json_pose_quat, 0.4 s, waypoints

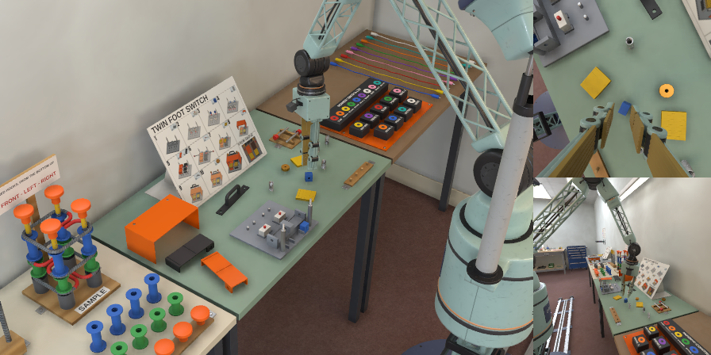R 676 -73 77, -12 15 -98, 82 -54 -18, 32. Base. Camera -326 1623 1443, 46 -66 -59, -82 -57 1
{"arm": {"position": [0.676, -0.073, 0.077], "rotation": [0.092, -0.877, -0.472, 0.017], "gripper": 0.032}, "base": [0.000, 0.000, 0.000]}

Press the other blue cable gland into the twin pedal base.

{"arm": {"position": [0.673, -0.070, 0.070], "rotation": [0.016, -0.932, -0.362, 0.008]}}
